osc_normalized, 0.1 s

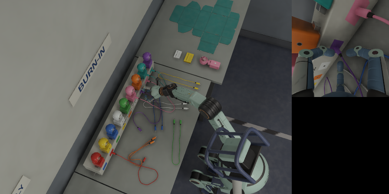R 694 -195 40, 82 6 -57, -57 0 -82, 32, tips 0 -24 132, 21 12 132, -21 12 132. Base. Camera 211 709 1868, 22 -42 -88, -92 -40 -4

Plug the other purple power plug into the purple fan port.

[-0.053, -0.001, 0.025, 0.000, 0.000, 0.000, 0.55, 0.000, 0.000, 0.000, 0.000, 0.000, 0.000, 0.000, 0.000, 0.000, 0.000, 0.000, 0.000]
